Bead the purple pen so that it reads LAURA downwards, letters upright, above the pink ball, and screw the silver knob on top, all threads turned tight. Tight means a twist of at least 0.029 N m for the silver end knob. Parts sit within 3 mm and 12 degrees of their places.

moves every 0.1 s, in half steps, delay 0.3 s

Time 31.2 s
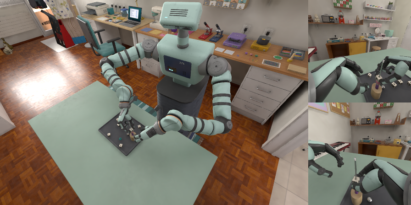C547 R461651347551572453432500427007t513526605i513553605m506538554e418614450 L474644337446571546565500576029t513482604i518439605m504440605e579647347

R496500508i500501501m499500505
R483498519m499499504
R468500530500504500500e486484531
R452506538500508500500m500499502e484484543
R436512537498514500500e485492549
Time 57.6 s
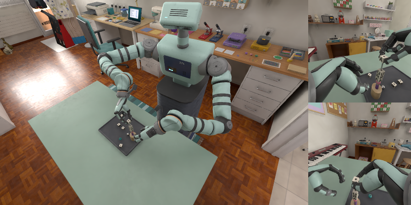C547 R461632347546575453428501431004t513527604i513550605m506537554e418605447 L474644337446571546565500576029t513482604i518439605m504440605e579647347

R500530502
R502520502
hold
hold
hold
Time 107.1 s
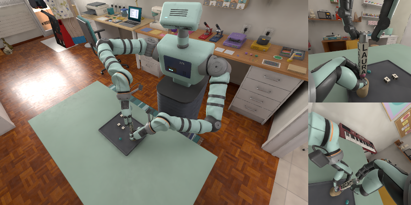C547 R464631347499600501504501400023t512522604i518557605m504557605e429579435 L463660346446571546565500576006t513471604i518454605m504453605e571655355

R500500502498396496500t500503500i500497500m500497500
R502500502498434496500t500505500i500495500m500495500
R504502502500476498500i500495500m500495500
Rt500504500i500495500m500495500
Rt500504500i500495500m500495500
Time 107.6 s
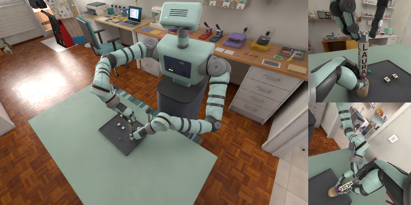C547 R463631347500600500590500456020t512523604i517556605m504556605e431597428 L463660346446571546565500576006t513471604i518454605m504453605e571655355

Rt500504500
Rt501500500i500499500m500499500
Rt501505499i500497499m500499499
Rt501509496i500494497m500498498
R502502504500508502500t501512496i500493497m500497498
R502502502500548502500t500508497i500494498e476480529
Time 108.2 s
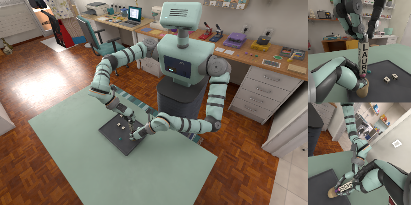C547 R463631347500600500592500461010t513527605i517550606m504549606e433598425 L463660346446571546565500576006t513471604i518454605m504453605e571655355

R502500502500588500500t500507498
R502500504498606500500t501508498m500496499
R502500504498610500500t501509497i499494498
R504500502498608500500t501511497i499493498
R504500500498608500500
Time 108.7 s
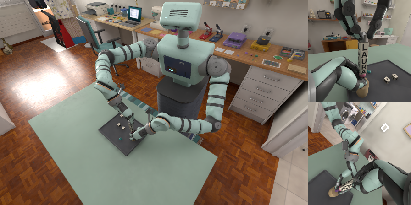C547 R463631347499600501573501431007t513529604i518548605m504549605e428593431 L463660346446571546565500576006t513471604i518454605m504453605e571655355

R504500500498610500500e558420471
R502500500498612502500m500496498
R500500500500612502500
R500502500500610502500
R500500500500610504500
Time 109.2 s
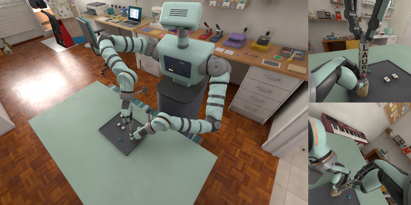C547 R464631347501600501468501405007t512529604i518548605m503549605e433573433 L463660346446571546565500576006t513472604i518454605m504453605e571655355

R500500500500604504500t501508497i500495498m500497499
R502500502500566504500t500503499i500498499m500499499
R502500504500524502500t500499500i500501500m500501500
Rt500499500i500502500m500502500
R500500504500492500500t500499500i500502500m500502500
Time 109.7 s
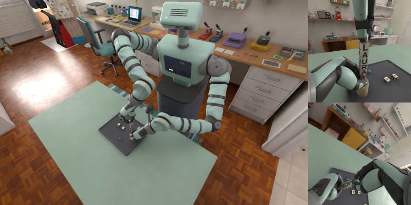C547 R464631346500600500403501474007t512529604i518547605m503549605e458563419 L463660346446571546565500576006t513472604i518454605m504453605e571655355

R500502504500452500500t500498500i500503500m500503500
R500502504500410500500t500495500i500507500m500505500
R500500504500394500500t500494500m500505500e403520553
R500500506500390500500t501496500m500504500
R500500506500390498500i500502500
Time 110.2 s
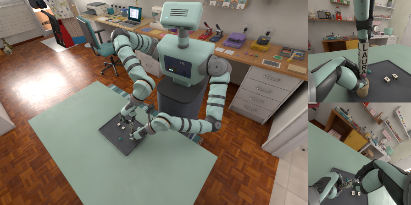C547 R464631346500600501411500455013t512526604i518551605m503552605e457562420 L463660346446570546565500576006t513472604i518454605m504453605e571655355

R500500504498390498500
R498502504498390498500
R498502502498390498500
R498502502500390498500
R498502502500390498500
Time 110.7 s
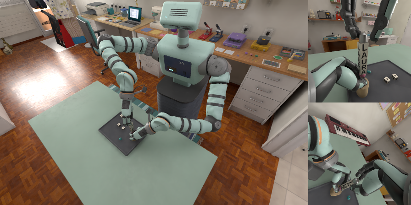C547 R464631347499600501493501400023t513521604i518557605m503557605e433573434 L463660346446571546565500576006t513472604i518454605m504453605e571655355

R500502502500388498500
R500502502498396496500t500503500i500498500m500498500
R502500502498434496500t500505500i500496500m500496500
Rt500505500i500496500m500496500
Rt500504500i500496500m500496500
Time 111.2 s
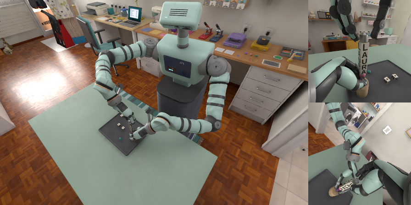C547 R463631347499600501577502436023t513521604i518557605m503557605e429594431 L463660346446571546565500576006t513472604i518454605m504453605e571655355

R502502504t500504500i500496500m500496500e506508492
Rt500504500i500496500m500496500e507510490
Rt500501500i500499500m501500500
Rt500505499i500497499m500499500
Rt501508497i499495498m500499499
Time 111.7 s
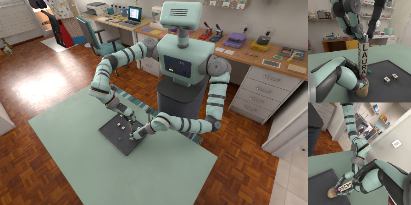C547 R463631347500600500592500461012t513527604i518552605m503551605e432598426 L463660346446571546565500576006t513472604i518454605m504453605e571655355

R500502504500508500500
R500502504500546502500t501508497i499494498m500497499
R502500502500588502500
R502500504500606500500t500508498i500493498m501496499
R504500504498610500500t501509497
R504500502498610500500t501511497i500493498
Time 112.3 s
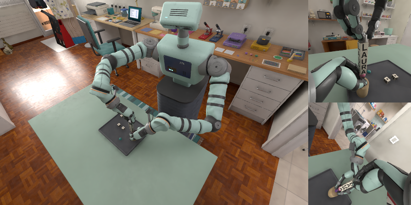C547 R463631347499600501585501447007t513530604i517550605m503550605e430597428 L463660346446571546565500576006t513472604i518454605m504453605e571655355

R504500500498608500500m500497499
R504500500498610500500e547424472
R502500500498610502500
R502500500500610502500
R502502500500612502500
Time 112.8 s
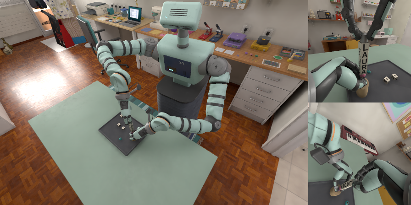C547 R464631347500600501499501400007t513530604i518549605m504549605e428580435 L463660346446571546565500576006t513471604i518454605m504453605e571655355

R500500500500612504500e607458443
R500500502500602504500t501508497i499495498m500497499
R502500502500564504500t500503499i500498499m500499499
R500500502500524502500t500499500i500501500m500501500 Lt501492497m500504498
Rt500499500i500501500m500502500
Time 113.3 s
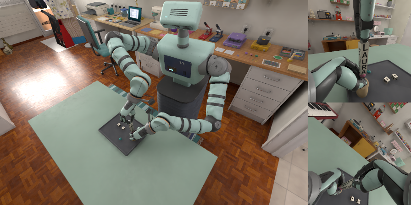C547 R464631347501600500413501451007t513530604i518549605m503549605e450565422 L463660346446571546565500576006t513471604i518454605m504453605e571655355

R500500506500492500500t500499500i500502500m500502500
R502500504500452500500t500498500i500503500m500503500
R500502504500412500500t500494500i500506500m500506500
R500502504500394500500
R500500504500390500500
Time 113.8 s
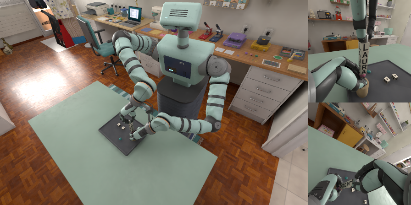C547 R464631347500600500403500476011t513528604i518551605m503551605e458564418 L463660346446571546565500576005t513471604i518454605m503453605e571655355

R500500504500390498500
R498502504498390498500
R498502504498390498500
R498500504498390498500
R498500502498390498500
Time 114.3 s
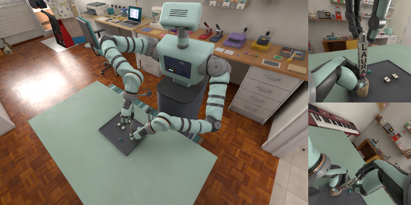C547 R464631347500600502463501407022t512522604i518557605m503557605e434574431 L463660346446571546565500576005t513471604i518454605m503453605e571655355

R498502502500390498500
R500502502500390498500
R502502500500396498500t500503500i500498500m500498500
R504502502500434498500t500505500i500496500m500496500
R504502502500476498500t500505500i500496500m500496500
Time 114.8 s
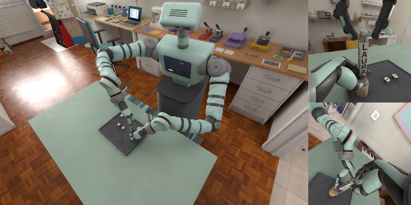C547 R463631347499600501562502421022t512522604i518557605m503557605e426593433 L463660346446571546565500576005t513471604i518454605m503453605e571655355

Rt500504500i500496500m500496500
Rt500504500i500496500m500496500
Rt500504500i500496500m500496500
Rt500501500i500499500m500499500
Rt501506498i500497499m500499499
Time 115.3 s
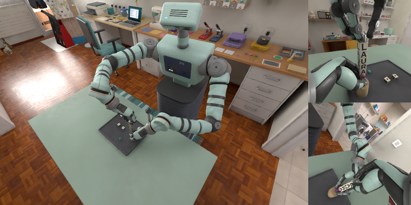C547 R463631347500600501592500461013t513527604i518553605m503553605e433598425 L463660346446571546565500576005t513471604i518454605m503453605e571655355

R502502504t501510497i499495498m500498499
Rt501511496i499494498m500497499
R500502504500508500500t500507498i500495499
R502502502500548500500m501496499e476480529
R504502502500588502500
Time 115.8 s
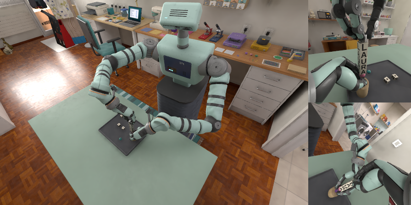C547 R463631347500600501592500461007t513530604i518550605m503551605e433598425 L463660346446571546565500576005t513471604i518454605m503453605e571655355

R504500504498606502500t501507497i499495498
R504500504498608500500t501509497m500496498
R504502502498608500500t501510497i499495498m500495498
R504502498498610500500
R504500498498610500500
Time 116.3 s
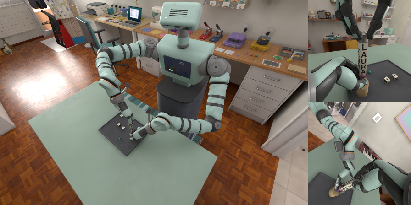C547 R464631347499600501557502418007t513530604i518548605m504551605e426591434 L463660346446571546565500576005t513471603i518454605m503453605e571655355

R504500498498610502500
R502500498500610502500
R500500498500610502500
R500500500500612504500e611462440
R500500502500604504500t501508498i500497499m500497499
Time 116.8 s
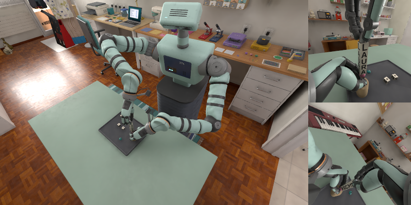C547 R464631346501600501449501414006t513530604i517548605m503550605e436571431 L463660346446571546565500576005t513471603i518454605m503453605e571655355

R502500502500564504500t500503499i500499499m500499499
R502500502500524502500t500499500i500501500m500501500
Rt500499500i500501500m500501500 Li499505498
R498500504500490500500t500498500i500502500m500502500 Lt500493499i499504499
R500502504500450500500t500498500i500503500m500503500
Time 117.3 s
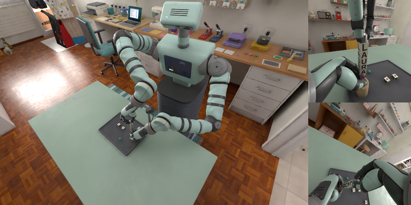C547 R464631346500600500402500478007t513530604i518549605m503551605e460564418 L463660346446570546565500576005t513471603i518454605m503453605e571655355

R502502506500412500500t500494500i500506500m500506500
R502500506500394500500t500494500i500506500m500504500 Lt500493498
R500500506500390500500
R498502506500390498500i500502501
R498502506500390498500
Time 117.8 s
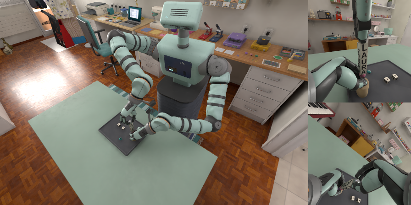C547 R464631346500600501416500446014t513526604i518552605m503555605e451565422 L463659346446570546565500576005t513471604i517454605m503453605e571655355

R498500506498390498500
R498500504498390498500
R498502502498390498500
R498502502498390498500
R498502502500388498500
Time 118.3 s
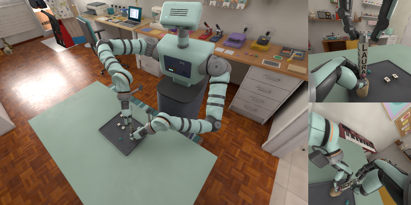C547 R464631347499600502514502401022t513522604i518557606m503557605e429580435 L463660346446571546565500576005t512471604i517454605m503453605e571655355

R500502502500396498500t500503500i500496500m500498500
R502500502500434498500t500506500i500494500m500496500
R504500502500476498500i500493499m500496500
Rt500505500i500494499m500495500
R500504504t500504500i500496500m500495500
